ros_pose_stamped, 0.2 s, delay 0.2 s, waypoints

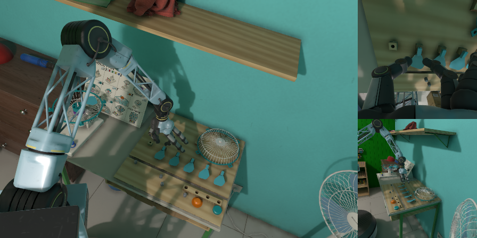R 517 -455 98, -6 -9 -99, -48 -87 11, 25, tips 0 -25 175, 30 124 157, 0 23 178, -30 125 157. Camera -314 -244 1151, 67 -22 -71, -18 -97 14
pose: {position: {x: 0.5167, y: -0.4550, z: 0.0982}, orientation: {x: 0.967, y: -0.250, z: -0.015, w: 0.051}}
gripper: {position: 0.0253}
thumb: {thumb_x: 0.0000, thumb_y: -0.0253, thumb_z: 0.1754}
index: {index_x: 0.0303, index_y: 0.1243, index_z: 0.1570}
middle: {middle_x: 0.0000, middle_y: 0.0233, middle_z: 0.1777}
ring: {ring_x: -0.0303, ring_y: 0.1248, ring_z: 0.1570}

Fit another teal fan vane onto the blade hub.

pose: {position: {x: 0.5100, y: -0.4669, z: 0.0842}, orientation: {x: 0.956, y: -0.289, z: -0.017, w: 0.051}}
gripper: {position: 0.0250}
thumb: {thumb_x: 0.0000, thumb_y: -0.0245, thumb_z: 0.1753}
index: {index_x: 0.0303, index_y: 0.1244, index_z: 0.1569}
middle: {middle_x: 0.0000, middle_y: 0.0234, middle_z: 0.1776}
ring: {ring_x: -0.0303, ring_y: 0.1248, ring_z: 0.1571}
